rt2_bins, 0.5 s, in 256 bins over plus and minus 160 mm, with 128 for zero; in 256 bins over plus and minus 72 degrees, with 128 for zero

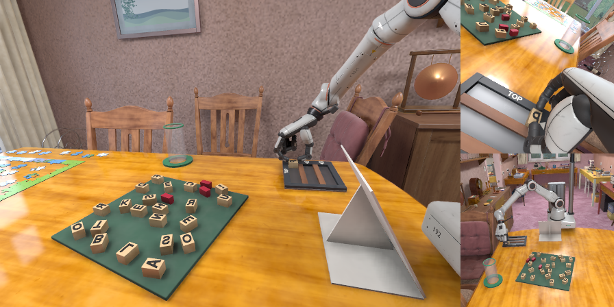R 432 -496 25, -2 18 -98, 100 7 -1, 16, tips 25 40 155, 26 90 157, 9 64 89, -14 61 80, -31 59 73. Base. Camera 471 361 376, 23 -91 -35, -97 -23 -4

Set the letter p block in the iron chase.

0 128 128 129 128 129 128 217 127 115 133 126 140 133 128 128 128 128 128 128 128 128 128 128 128 128
